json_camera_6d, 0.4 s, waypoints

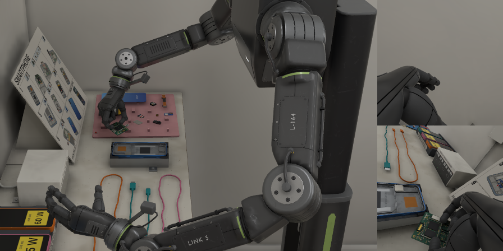R -215 5 1877, 14 93 33, -66 34 -67, 15, tips 14 20 91, 15 57 92, 5 37 57, -8 35 51, -18 34 46. L -226 130 1255, -42 -59 69, 85 0 52, 81, tips 13 10 103, 18 -89 104, 3 -89 105, -11 -90 102, -24 -88 86. Base. Camera 971, 3 -88 -48
{"right": {"position": [-0.215, 0.005, 1.877], "rotation": [0.739, 0.123, -0.663, -0.659, 0.340, -0.671], "gripper": 0.015, "thumb": [0.014, 0.020, 0.091], "index": [0.015, 0.057, 0.092], "middle": [0.005, 0.037, 0.057], "ring": [-0.008, 0.035, 0.051], "little": [-0.018, 0.034, 0.046]}, "left": {"position": [-0.226, 0.130, 1.255], "rotation": [0.309, -0.809, -0.500, 0.852, 0.001, 0.524], "gripper": 0.081, "thumb": [0.013, 0.010, 0.103], "index": [0.018, -0.089, 0.104], "middle": [0.003, -0.089, 0.105], "ring": [-0.011, -0.090, 0.102], "little": [-0.024, -0.088, 0.086]}, "base": [0.000, 0.000, 0.000]}

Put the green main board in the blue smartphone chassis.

{"right": {"position": [-0.206, 0.020, 1.850], "rotation": [0.900, 0.005, -0.436, -0.395, 0.435, -0.809], "gripper": 0.012, "thumb": [0.014, 0.021, 0.090], "index": [0.015, 0.054, 0.091], "middle": [0.005, 0.037, 0.058], "ring": [-0.008, 0.035, 0.051], "little": [-0.018, 0.034, 0.046]}, "left": {"position": [-0.226, 0.130, 1.255], "rotation": [0.309, -0.809, -0.501, 0.852, 0.001, 0.524], "gripper": 0.081, "thumb": [0.013, 0.010, 0.103], "index": [0.018, -0.089, 0.104], "middle": [0.003, -0.089, 0.105], "ring": [-0.011, -0.090, 0.102], "little": [-0.024, -0.088, 0.086]}, "base": [0.000, 0.000, 0.000]}
